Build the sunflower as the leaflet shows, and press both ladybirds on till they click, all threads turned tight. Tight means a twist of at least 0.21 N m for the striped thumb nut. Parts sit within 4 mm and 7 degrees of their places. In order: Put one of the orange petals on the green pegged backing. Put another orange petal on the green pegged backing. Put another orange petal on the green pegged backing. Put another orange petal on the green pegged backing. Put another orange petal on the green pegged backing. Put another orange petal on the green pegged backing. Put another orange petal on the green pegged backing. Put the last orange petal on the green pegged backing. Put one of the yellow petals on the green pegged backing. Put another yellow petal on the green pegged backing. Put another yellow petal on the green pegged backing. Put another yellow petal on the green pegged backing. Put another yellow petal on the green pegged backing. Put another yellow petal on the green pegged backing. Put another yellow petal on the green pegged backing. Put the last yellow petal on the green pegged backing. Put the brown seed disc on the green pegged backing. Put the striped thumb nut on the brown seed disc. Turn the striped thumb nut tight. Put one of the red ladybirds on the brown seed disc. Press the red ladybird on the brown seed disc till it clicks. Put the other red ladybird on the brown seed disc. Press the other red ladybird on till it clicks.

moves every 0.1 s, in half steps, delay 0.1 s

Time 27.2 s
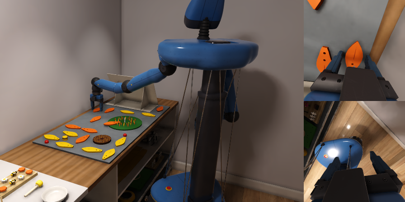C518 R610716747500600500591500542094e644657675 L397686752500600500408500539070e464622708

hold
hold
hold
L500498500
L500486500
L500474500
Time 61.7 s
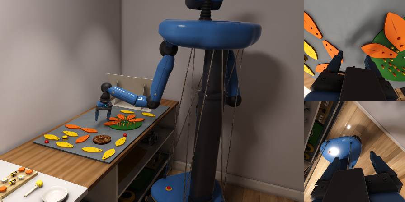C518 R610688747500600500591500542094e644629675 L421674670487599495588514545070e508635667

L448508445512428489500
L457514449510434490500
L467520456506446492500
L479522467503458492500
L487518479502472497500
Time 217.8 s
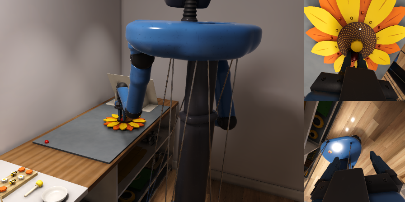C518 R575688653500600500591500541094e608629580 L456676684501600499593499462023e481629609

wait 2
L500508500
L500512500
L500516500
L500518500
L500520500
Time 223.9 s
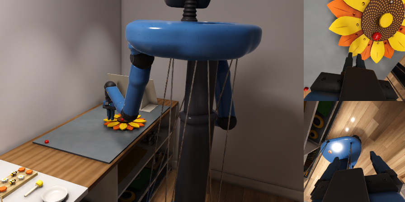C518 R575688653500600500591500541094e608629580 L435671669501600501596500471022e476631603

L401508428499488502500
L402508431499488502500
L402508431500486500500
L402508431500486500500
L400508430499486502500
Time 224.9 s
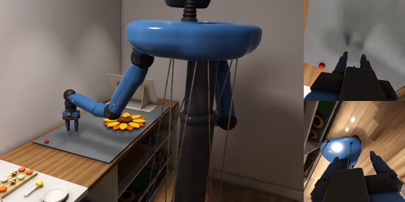C518 R575688653500600500591500541094e608629580 L381676630500600500600500496042e454626594

L402506431500486500500
L410506436500488500500
L419504445499490502500
L437504457499492502500
L455502470501494503500
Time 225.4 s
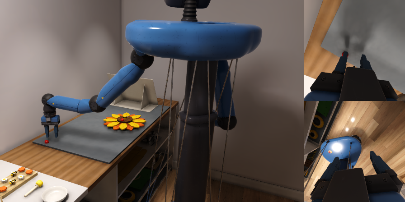C518 R575688653500600500591500541094e608629580 L357678613501600500600499508042e434614591

L474502482
L487500491499498502500
L495498497
hold
L500500500
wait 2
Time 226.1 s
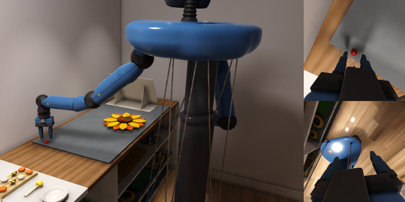C518 R575688653500600500591500541094e608629580 L351679609500600500599500510042e428609589

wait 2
L499510502501498498500
L496520502
L497524501500498500500
L500526500
L502522501
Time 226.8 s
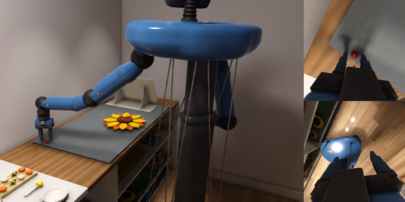C518 R575688653500600500591500541094e608629580 L351682609500600500599500512042e426606590

L500512500500500500472
L500504500
hold
hold
hold
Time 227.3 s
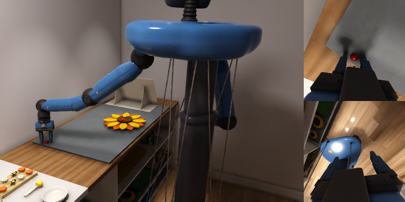C518 R575688653500600500591500541094e608629580 L351686609500600500599500512035e425605590

hold
L500498500
L500486500
L503474502
L521478515500502500500
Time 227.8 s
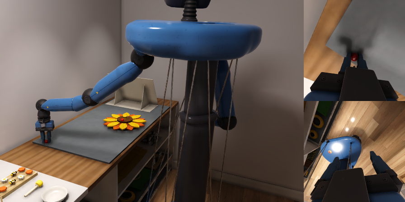C518 R575688653500600500591500541094e608629580 L351685609500600500599500512023e426606590

L542488531500504500500
L563492550502506501500
L578492567502506501500
L586492580500506500500
L589490590500506500500
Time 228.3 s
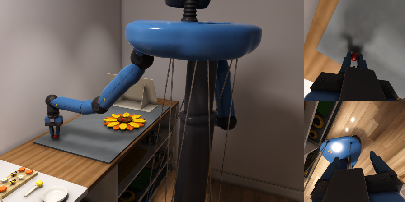C518 R575688653500600500591500541094e608629580 L364681620499600501600501508023e439618592

L588490594501506498500
L586492597501506498500
L585492599500508500500
L582492600500508500500
L582492600501508498500
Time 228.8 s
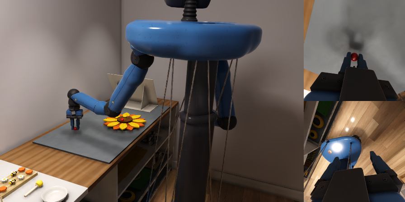C518 R575688653500600500591500541094e608629580 L388678646499600501600501502023e454625600

L583492598501510498500
L582490597500512500500
L583490598500514500500
L587490596501514498500
L589490592501516498500
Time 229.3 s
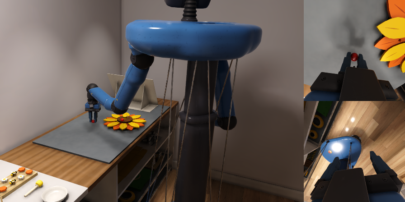C518 R575688653500600500591500541094e608629580 L410676673499600500600501492023e462623611

L593490587500518500500
L598490584500518500500
L605492574500520500500
L608492562501522498500
L606496543501520498500
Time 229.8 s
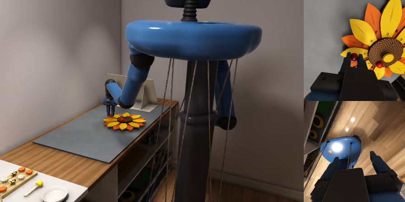C518 R575688653500600500591500541094e608629580 L437673696499600500597501475023e471619623

L598498526501516498500
L579502508499510497500
L557502498
L535504495
L518502498
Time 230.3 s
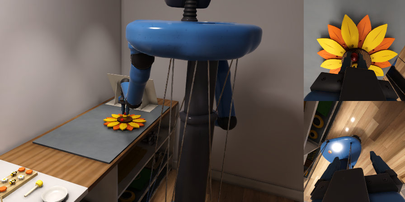C518 R576688653500600500591500541094e608629580 L460673703500600500593500463023e480620625

L507500500
hold
hold
L498500499500502500500
hold
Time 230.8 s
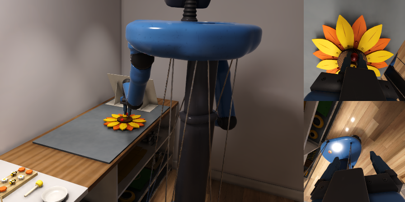C518 R575688653500600500591500541094e608629580 L464674702500600500593500463023e481621624

L500500500
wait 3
L500506500
L502512501
L502512501
L500510500
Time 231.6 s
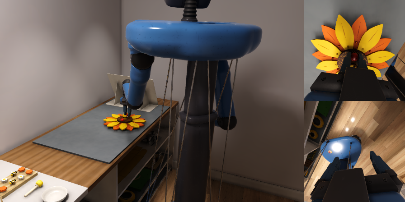C518 R575688653500600500591500541094e608629580 L464675702500600500593500462023e481621624

L501508498
L500508500
hold
L500504500
hold
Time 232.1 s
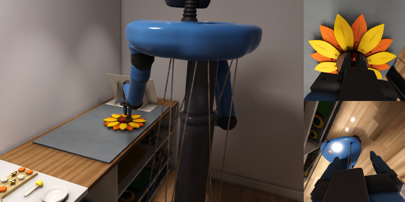C518 R575688653500600500591500541094e608629580 L464677702500600500593500462023e481621624

hold
L500500500
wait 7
L500500500500500500510
L500500500500500500508
hold
hold
L500496500
L500490500
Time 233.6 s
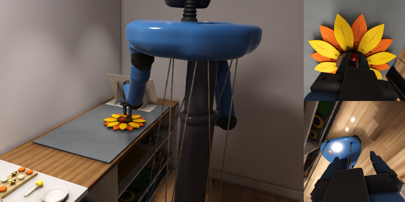C518 R575688653500600500591500541094e608629580 L464677702500600500593500462031e481621624

L500482500
L501476498
L501476498
L500486500
hold
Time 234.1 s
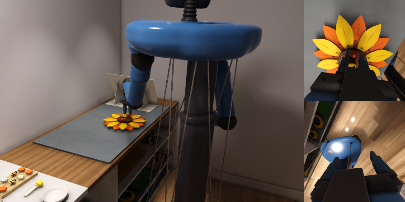C518 R575688653500600500591500541094e608629580 L464672702500600500593500462031e481621624

hold
L500500500500500500469
hold
hold
hold
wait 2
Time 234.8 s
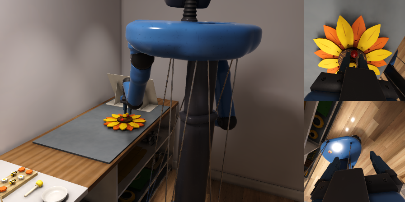C518 R575688653500600500591500541094e608629580 L464672702500600500593500462020e481621624

hold
hold
hold
L500504500
L500508500
L500510500
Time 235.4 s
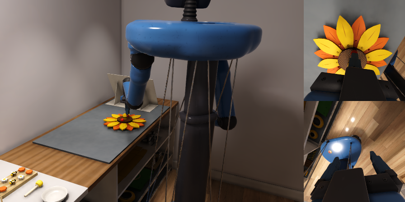C518 R575688653500600500591500541094e608629580 L464672702500600500593500462000e481621624

L501512498
L501514498
L499518497
L499522497
L501524498
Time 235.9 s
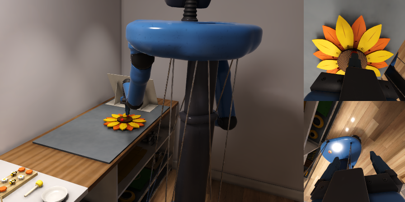C518 R576688653500600500591500541094e608629580 L464674702500600501593500462000e481621624

L501526498
hold
hold
L499512497
L499498497
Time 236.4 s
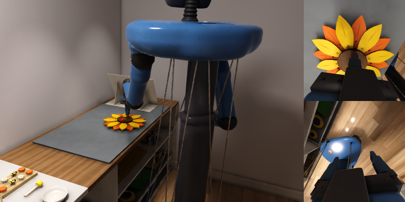C518 R576688653500600500591500541094e608629580 L464674702500600501593501462000e481621624

L501484498
L502472497
L512474479503502499500
L525484456507504500540
L537486435509508501540
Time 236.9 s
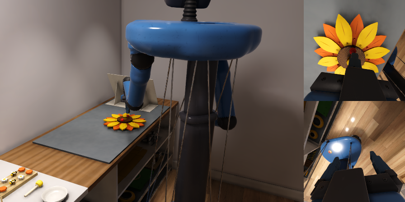C518 R575688653500600500591500541094e608629580 L465669699500600502592500461000e482622623

L546484418512510501540
L553482405514512500540
L558480397516512501540
L559478395516512501540
L559478395516512501540
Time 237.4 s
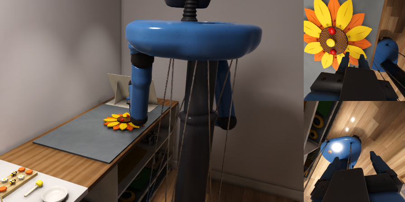C518 R575688653500600500591500541094e608629580 L479664675500599515588508453039e489635596

L555480405515512503540
L547484416513510502533
L537488435509508501500
L527492453507506500500
L517494471504504501500
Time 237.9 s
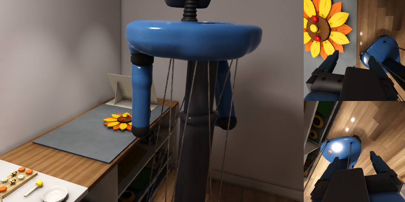C518 R575688653500600500591500541094e608629580 L491659654500596527583515447094e493638566

L508498484
L503500495
hold
L500500500
hold
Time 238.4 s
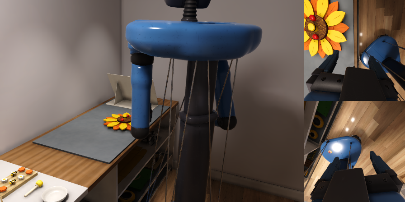C518 R575688653500600500591500541094e608629580 L494659649500596529582517446094e493637560

hold
hold
hold
hold
hold
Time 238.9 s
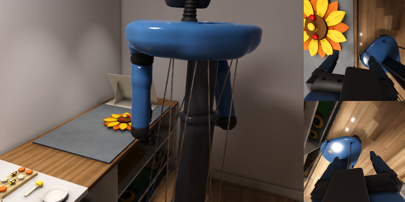C518 R575688653500600500591500541094e608629580 L494659649500596529582517446094e493637560

hold
hold
hold
hold
hold
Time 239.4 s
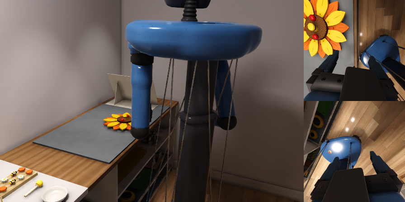C518 R575688653500600500591500541094e608629580 L494659649500596529582517446094e493637560

done
